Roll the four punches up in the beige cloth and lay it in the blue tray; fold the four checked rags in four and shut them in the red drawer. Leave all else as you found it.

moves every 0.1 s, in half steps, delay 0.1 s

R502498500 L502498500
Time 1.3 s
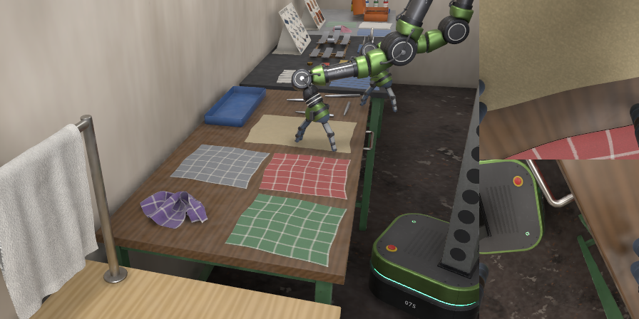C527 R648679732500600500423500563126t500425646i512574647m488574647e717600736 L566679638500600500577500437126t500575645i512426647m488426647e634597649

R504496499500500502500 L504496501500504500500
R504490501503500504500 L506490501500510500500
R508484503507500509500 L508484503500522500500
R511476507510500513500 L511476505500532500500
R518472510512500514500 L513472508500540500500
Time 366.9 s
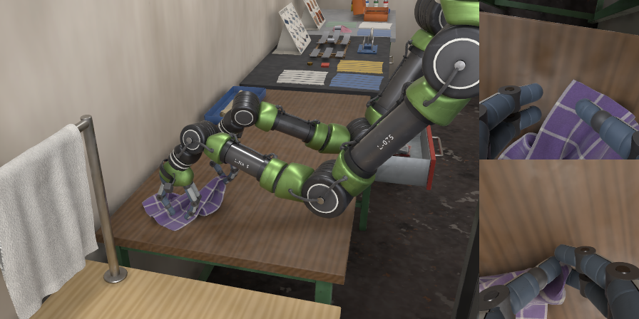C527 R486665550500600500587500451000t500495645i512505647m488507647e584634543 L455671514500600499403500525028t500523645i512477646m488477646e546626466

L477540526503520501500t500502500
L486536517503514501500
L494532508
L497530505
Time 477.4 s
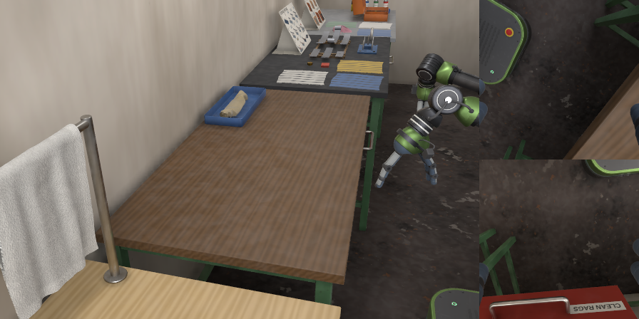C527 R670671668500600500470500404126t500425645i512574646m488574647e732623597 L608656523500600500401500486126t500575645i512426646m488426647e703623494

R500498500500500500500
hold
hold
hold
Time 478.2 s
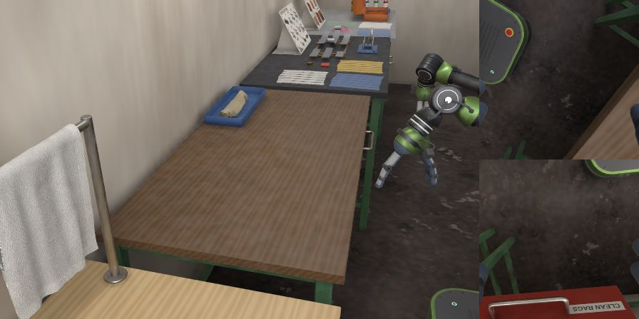C527 R669671668500600500471500404126t500425645i512574646m488574647e731623597 L608656523500600500401500486126t500575645i512426646m488426647e703623494

done
